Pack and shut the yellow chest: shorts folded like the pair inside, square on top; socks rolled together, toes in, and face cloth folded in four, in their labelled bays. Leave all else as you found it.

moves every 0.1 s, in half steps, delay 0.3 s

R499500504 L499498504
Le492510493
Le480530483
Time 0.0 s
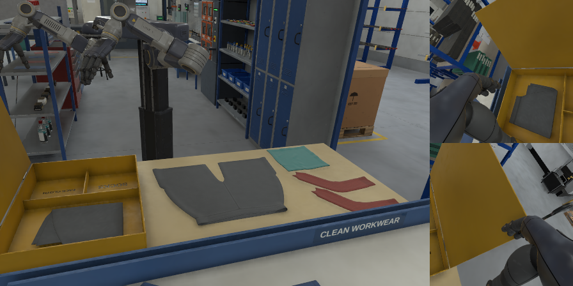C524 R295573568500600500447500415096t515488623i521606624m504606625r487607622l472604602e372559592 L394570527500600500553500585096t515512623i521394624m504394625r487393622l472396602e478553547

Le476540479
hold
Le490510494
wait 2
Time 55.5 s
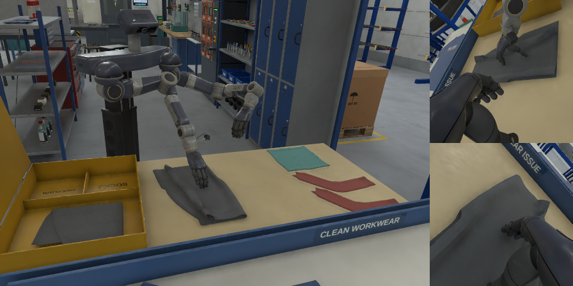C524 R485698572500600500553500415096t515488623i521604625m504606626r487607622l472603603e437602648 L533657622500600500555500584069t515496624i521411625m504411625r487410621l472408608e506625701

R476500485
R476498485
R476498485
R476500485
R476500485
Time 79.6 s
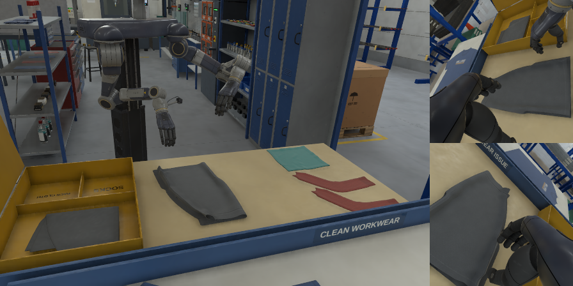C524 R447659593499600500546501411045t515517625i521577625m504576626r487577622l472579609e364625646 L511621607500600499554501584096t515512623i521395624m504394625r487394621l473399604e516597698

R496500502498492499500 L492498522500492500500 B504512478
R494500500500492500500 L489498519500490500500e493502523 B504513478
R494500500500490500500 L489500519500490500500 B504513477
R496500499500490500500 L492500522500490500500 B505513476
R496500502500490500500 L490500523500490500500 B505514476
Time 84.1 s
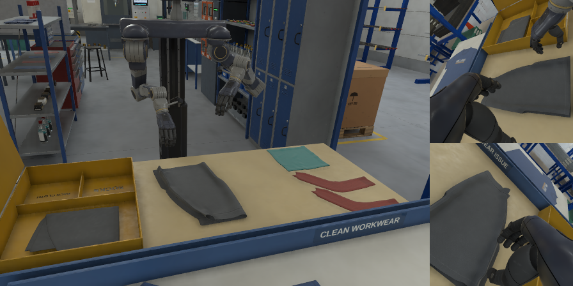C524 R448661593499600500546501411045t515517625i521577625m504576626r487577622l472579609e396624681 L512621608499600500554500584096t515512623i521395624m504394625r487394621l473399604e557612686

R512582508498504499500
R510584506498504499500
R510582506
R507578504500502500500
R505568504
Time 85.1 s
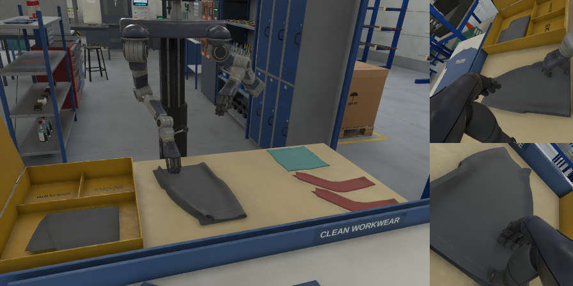C524 R454699596500600500542500409045t515517625i521577625m504576626r487577622l472579609e399625680 L512621608499600500554500584096t515512623i521395624m504394625r487394621l473399604e557612686

hold
R493500499
R486500498
R484498497
R484498497
R483500496
R480500496
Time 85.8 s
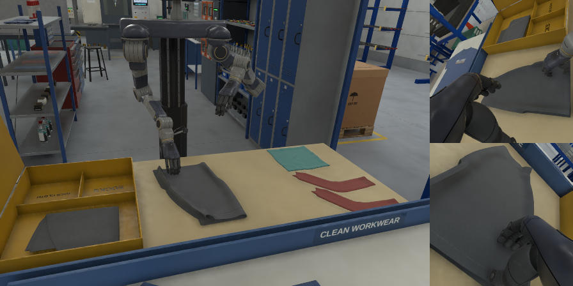C524 R452699595500600500542500409045t515517625i521577625m504576626r487577622l472579609e398625681 L512621608499600500554500584096t515512623i521395624m504394625r487394621l473399604e557612686

R480500496
R480500496
R478500494
R477500496
R477500496
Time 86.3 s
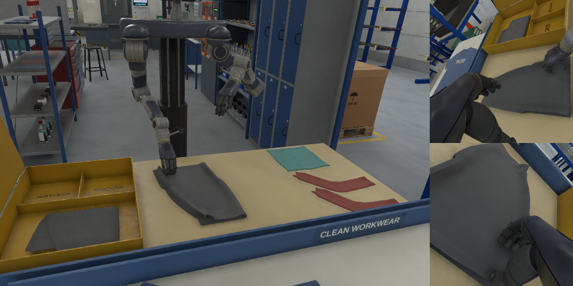C524 R447699594500600500542500409045t515517625i521577625m504576626r487577622l472579609e396624680 L512621608499600500554500584096t515512623i521395624m504394625r487394621l473399604e557612686

R476500495501500498500
R474500493
R473500492
R470500492
R468500491
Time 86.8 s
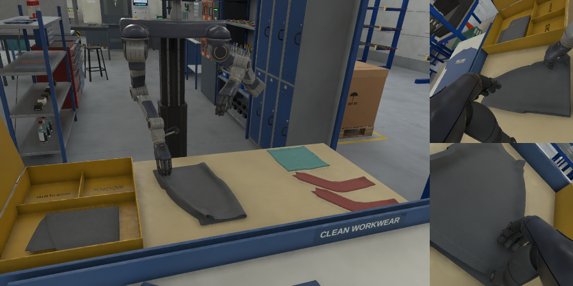C524 R441699592500600500542500409045t515517625i521577625m504576626r487577622l472579609e392624680 L512621608499600500554500584096t515512623i521395624m504394625r487394621l473399604e557612686

R467500492
R467500492
R467502492
R470500492
R474500493
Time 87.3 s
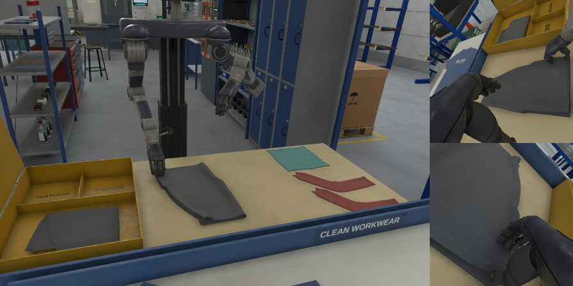C524 R433699590500600500542500409045t515517625i521577625m504576626r487577622l472579609e388624679 L512621608499600500554500584096t515512623i521395624m504394625r487394621l473399604e557612686

R478500494
R484500497
R490500499
R496496499
R498494499
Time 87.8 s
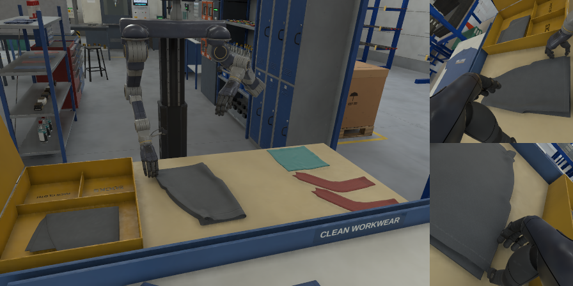C524 R426699588500600501542500409045t515517625i521577625m504576626r487577622l472579609e385624678 L511621608499600500554500584096t515512623i521395624m504394625r487394621l473399604e557612686

R498490499
R498484499
R501480498
R501478498
R501478498
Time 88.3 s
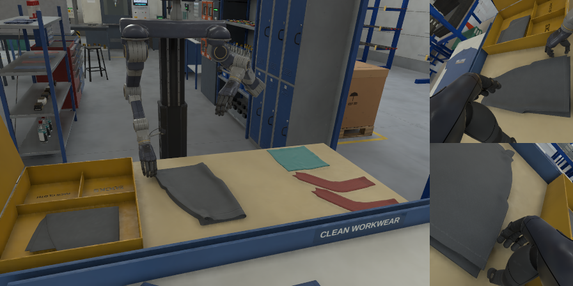C524 R426698587500600500542500409045t515517625i521577625m504576626r487577622l472579609e385623679 L511621608499600500554500584096t515512623i521395624m504394625r487394621l473399604e557612686

R501476498
R503476497
R501476498
R501476498
R503476497
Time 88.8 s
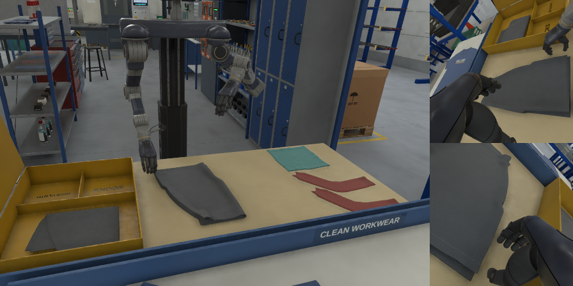C524 R426691586500600500542500409045t515517625i521577625m504576626r487577622l472579609e385623679 L511621608499600500554500584096t515512623i521395624m504394625r487394621l473399604e557612686

R504478498
R503480500
R500488500
hold
hold
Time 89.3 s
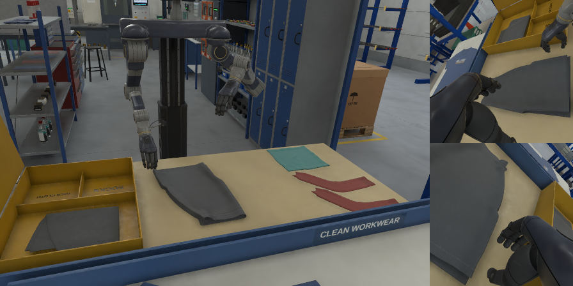C524 R427685586500600500542500409045t515517625i521577625m504576626r487577622l472579609e385623679 L511621608499600500554500584096t515512623i521395624m504394625r487394621l473399604e557612686

hold
R511496488t500492500i500508500m500508500r500508500l500508500 L496516489500494500500t500497501i500502500m500501500r500504500l499499500
R524494476498498499500t500484500i500516500m500517500r500516500l500515499 L497532473500488500500t501483504i500509503m500505501
R529492470t500477500i500522500m500522500r500518500l500518495 L495542464500484500500t500495501i500504501m500502500
R532492467500498500500t500479498i500518499m500521499r500518499l500516494 L494546461500482500500t500502500i500499500m500502500
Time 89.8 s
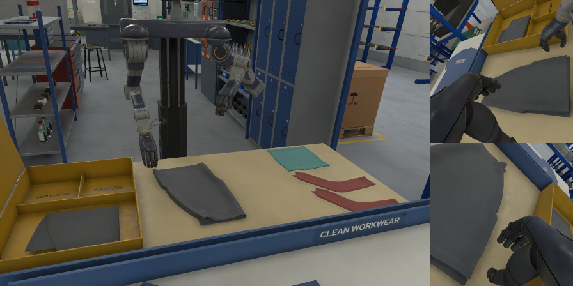C524 R428684584500600500542500409049t515515625i521579626m504578626r487579622l472582609e386624678 L511623607499600500552500585096t515512623i521396625m504394625r487395621l473399604e556613686

R532492464501498498500l500511495 L494550461499482502500i500497499
R532494464500498497500i500505499r500508500 L493554462499480502500
R535494466498496499500i500503499m500502500r500505500 L492560461500478500500
R535494466 L491564458500478500500
R533494465501498498500 L491566458499478502500
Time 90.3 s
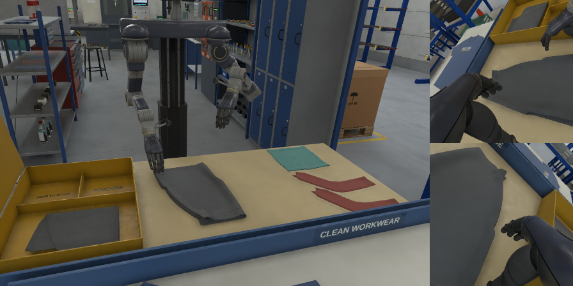C524 R437682575502600500544500410096t515488623i521604625m504606625r487604622l472605602e390631667 L510636596498600500537500593095t515508624i521398626m504397625r487398621l472398604e549619683

R532496467500496497500 L492570461497476500500
R531498471 L490572462497476500500
R528498474500498497500 L490572465499474502500
R525496477500498497500 L489572467500474500500
R523498480 L489572470500476500500
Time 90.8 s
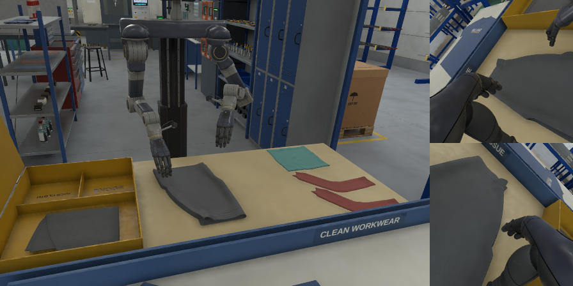C524 R447681565502600500547499412096t515488623i521606624m504606625r487607622l472605602e395635655 L508656584497600500516501599096t515509624i521398625m504397625r487398621l472398604e538627681

R520506483500498500500 L490572472500480500500
R520512486 L490570475499486502500
R518522489 L490566478497490500500
R514534491 L490564481
R509540492 L489560485500498500500
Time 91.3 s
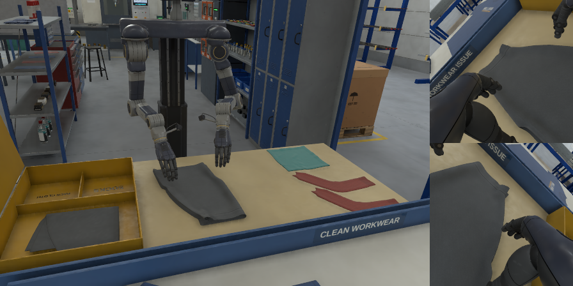C524 R453683559503600501548499412096t515488623i521606624m504606625r487607622l472605602e398637648 L505676576496600500496500600096t515509624i521398625m504397625r487398621l472398604e525633678

R508542494 L491556486500498500500
R508540497 L492552488
R507534498 L491544492498498499500
R503520500 L495524496
hold
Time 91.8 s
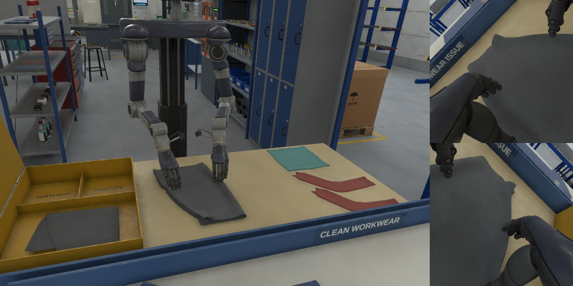C524 R456693557503600501548499412096t515488623i521606624m504606625r487607622l472605602e399637644 L503693571496600499493500600096t515509624i521398625m504397625r487398621l472398604e518635674

hold
L500498503
hold
hold
L500500503
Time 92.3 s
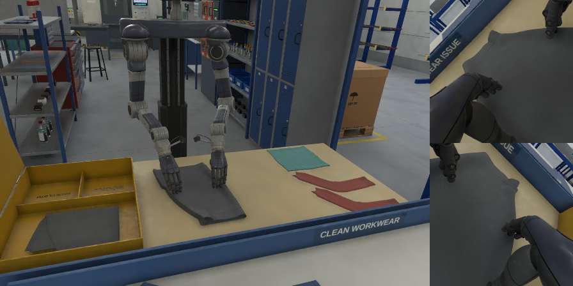C524 R457696556503600501548499412096t515488623i521606624m504606625r487607622l472605602e400637644 L502696570497600499492501600096t515509624i521398625m504397625r487398621l472398604e517636673

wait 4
R502502501 L500502503
R502506501 L500506503
R499506502 L499508502
R499506502 L499506502
R499506502 L500506503
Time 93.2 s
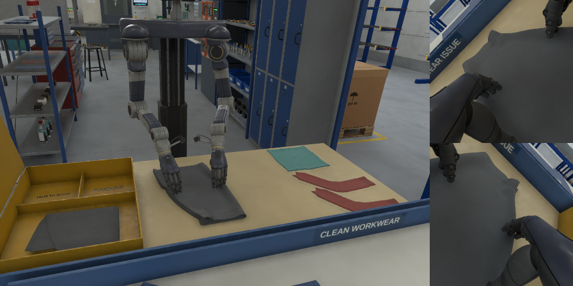C524 R457697556503600501548499412096t515488623i521606624m504606625r487607622l472605602e400637643 L502697570497600499492501600096t515509624i521398625m504397625r487398621l472398604e517636673

R500506503 L499506502
R500506503 L499506502
R499508502 L499506502
R500508500 L500506503
R500506500 L500506503
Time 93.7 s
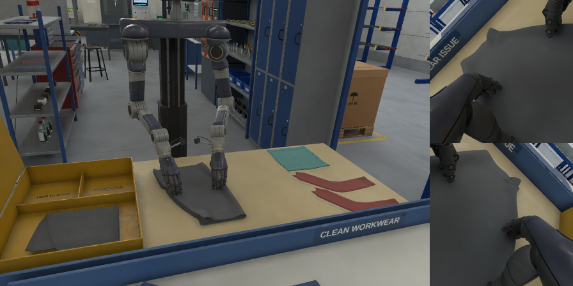C524 R457699557503600501548499412096t515488623i521606624m504606625r487607622l472605602e400637643 L502699570497600499492501600096t515509624i521398625m504397625r487398621l472398604e517636673

hold
R500502503
R500504503 L502504501
R500506503 Lt499499500
R499508502 L499504502t499498500m500501500
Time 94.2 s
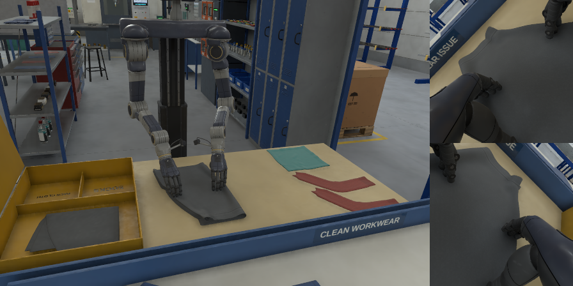C524 R457700556503600500548499412096t515488623i521606624m504606625r487607622l472605602e400637643 L502700570497600499492501600096t516509624i521398625m504397625r487398621l472398604e517636673

Rt501500500
hold
hold
Rt501501501m501501501
Lt499498500
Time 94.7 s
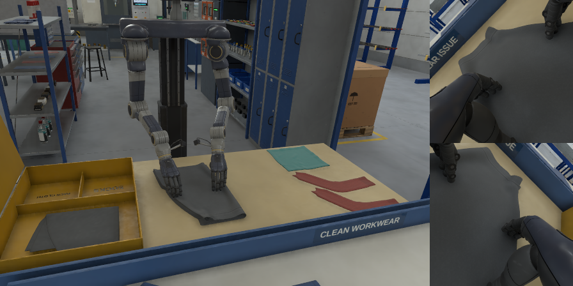C524 R457701556504600500548498412096t515487623i521606624m504606625r487607622l472605602e400637643 L502700570497600499492501600096t515509624i521398625m504397625r487398621l472398604e517636672

L500504503
Rt501502500 L500506503t499497500
Lt499496500
Rt500507502i500494501m500496500r500495500l500496502 Lt499496502i500503500m500504500r500503500l500502501
R500508503 L499506502
Rm500495500r500495500 Lt500496502i500503500m500505501r500502500
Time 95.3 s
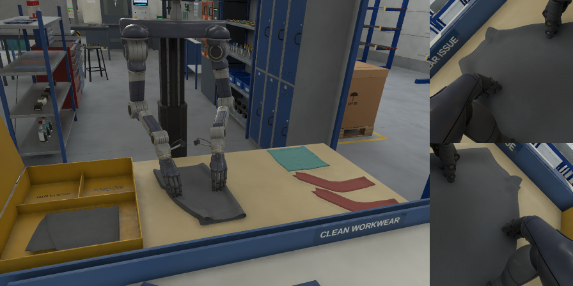C524 R457701556504600500548498412096t515487623i521606624m504606626r487607622l472605602e400637643 L502700570497600498492502600095t515508623i521398625m504397625r487398621l472398604e517636672

Rm500495500r500497500 Lt500497501m500502501r500503500l500499500
Rt500518504i500491502m500496501r500494500l500496502 Lt500493502i500503501m500503501r500505500l500504502
Rt501532503i500485502m500493501 Lt500487502i500506501m500504500
Rt501533502i500485501m500492501 Lt501480502i500510502m500506500
Rt501524501 Lt501480501m500506500
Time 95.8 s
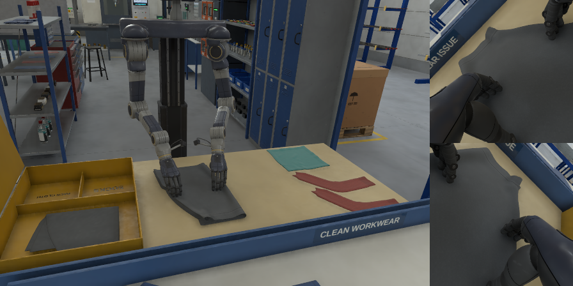C524 R457701556504600500548498412096t515489623i521599625m504603625r487600622l472601604e400637643 L502700570497600499492501600090t515506625i521401625m504399625r487402621l472399604e518636672

R499510502t502522498i500491500m500493500r500497500l500497502 L500508500t501472499i499512501m500508500r500501500l500501500
R499508502t501511498i500496500m500495500r500495500l500495502 L500508500t501475498i499512500m500508500r500503500
Rt501506498i500498499m500496500r500494500l500495502 L500508500t502474496i500514499m500509500r500504500l500501501
Rt500507497i500489498m500485499r500488500l501489502 Lt502480494i500520496m500515499r500508500l500503501
Rt500505498i500491498m500487499r500491500l500492501 L500506503t501491496i500515497m500511499r500506500
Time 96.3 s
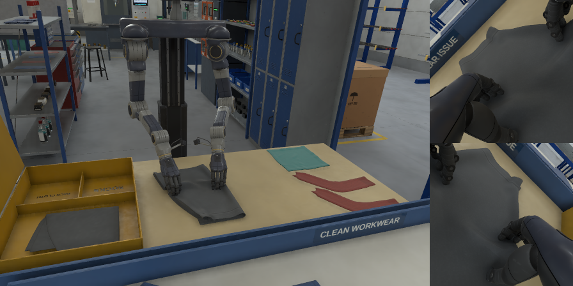C524 R457700557503600501548499412053t515520626i521582627m504594626r488594622l472595607e400637643 L502700570497600499492501600058t515484626i521414627m504407625r487405621l473407608e518636672

R499506504t500494500i500502500m500495500r500499500l500499500 Lt499511501i500500499m500501500r500501500l499500500
R499506504500500500500t499480502i500516501m500506501r500507500l500507499 Lt498529503i500483501m500490501r500496500l500496499
Rt500477501i500518500m500509500r500509500l500508499 Lt498532502i500479501m500488501r500495500
R496506505t500479499i500515499m500508500 Lt499528500i500481500m500490501
Rt500484499i500506500m500505500 Lt500520499i500488499m500494500
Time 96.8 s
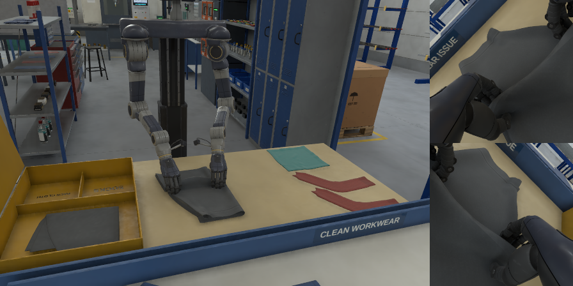C524 R458700556504600500548498412043t515523624i521576625m504584625r488585622l472587609e400637643 L502700570497600498492501600032t516470623i521427625m504419624r487412621l472410609e517636673

Rt500489499i500501500m500504500 L499504502t500513499i501493499m500495500
R497506503 Lt500507499i500500499
R497508503t500507501i500497500m500499500r500495500l500496501 L497506503t500495500i500505500m500502500r500502500l500501500
R499508504t501527501i500489501m500493500 L497508503i500507500m500504500
Rt502543497i499481501m500489500 Lt500492501
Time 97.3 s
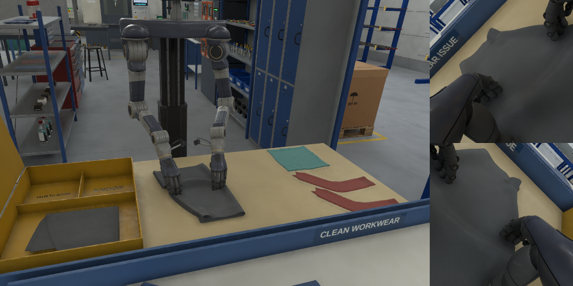C524 R458700556504600500548498412082t515496624i521593625m504593625r488592622l472593608e400637643 L502700570497600499492501600085t515506624i521403625m504407625r487408621l473408608e517636672

Rt503545493i499479499m500487499r500497500l500498500 Lt500490502i500506501r500506500l499502500
Rt502531491i500482496m500486498r500492500l500492500 Lt501474500i500513500m500507500r500506500l499502500
Rt501513495i500484496m500483499r500484500l500485500 L499508502t502463497i499518500m500510500l499500499
Rt500501500i500491498m500490500r500488500l500489501 Lt503459493i499520498m500511499r500503500l499499499
Rt498485505i500504502m500502502r500499500l500500501 Lt502472492i500518497m500514498r500510500l499506498
